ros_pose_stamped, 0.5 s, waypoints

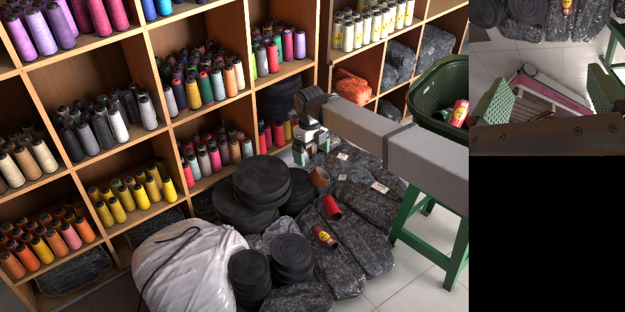R 536 -682 562, -6 13 -99, -63 -77 -6, 94. Camera 470 278 1426, 23 -71 -66, -97 -22 -10
pose: {position: {x: 0.5363, y: -0.6817, z: 0.5622}, orientation: {x: -0.940, y: 0.334, z: 0.051, w: 0.051}}
gripper: {position: 0.0940}

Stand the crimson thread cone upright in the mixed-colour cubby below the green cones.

pose: {position: {x: 0.4898, y: -0.7714, z: 0.3957}, orientation: {x: -0.874, y: 0.474, z: 0.083, w: 0.064}}
